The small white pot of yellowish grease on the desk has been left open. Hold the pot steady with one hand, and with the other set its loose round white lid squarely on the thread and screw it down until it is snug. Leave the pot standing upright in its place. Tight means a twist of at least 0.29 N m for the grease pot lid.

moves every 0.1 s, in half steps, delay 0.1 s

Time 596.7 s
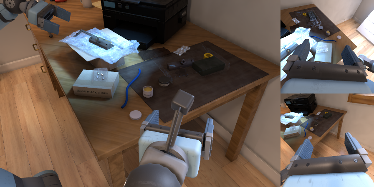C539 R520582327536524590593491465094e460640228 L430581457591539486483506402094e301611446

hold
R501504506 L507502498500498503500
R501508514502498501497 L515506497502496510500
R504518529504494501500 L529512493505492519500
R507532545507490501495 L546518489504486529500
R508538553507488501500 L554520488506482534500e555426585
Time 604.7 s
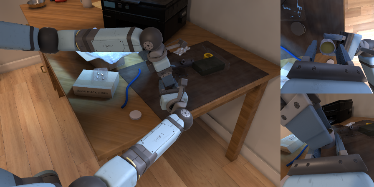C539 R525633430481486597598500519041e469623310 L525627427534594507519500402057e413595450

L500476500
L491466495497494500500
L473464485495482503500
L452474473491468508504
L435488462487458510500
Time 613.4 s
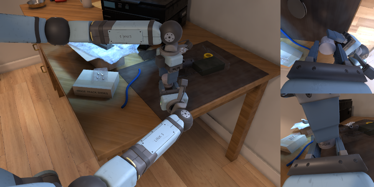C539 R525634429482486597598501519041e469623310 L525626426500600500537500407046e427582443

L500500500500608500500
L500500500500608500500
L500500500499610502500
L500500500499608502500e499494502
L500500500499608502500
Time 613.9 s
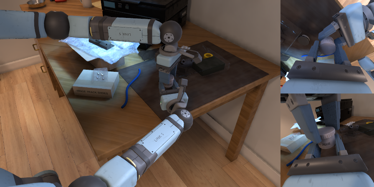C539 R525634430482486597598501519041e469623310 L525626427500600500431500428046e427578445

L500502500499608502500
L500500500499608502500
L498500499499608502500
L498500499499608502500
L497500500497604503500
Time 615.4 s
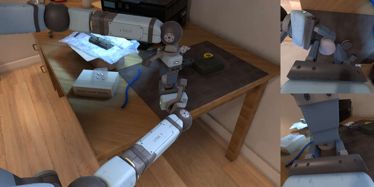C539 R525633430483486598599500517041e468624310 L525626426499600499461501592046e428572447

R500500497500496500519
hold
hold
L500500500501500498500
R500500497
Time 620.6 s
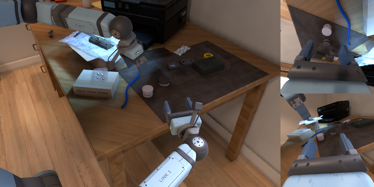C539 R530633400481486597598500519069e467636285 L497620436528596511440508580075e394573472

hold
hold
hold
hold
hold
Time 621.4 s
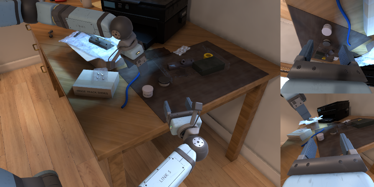C539 R530633400481486597598500519069e467636285 L498620436528596511440508580075e394573472

done
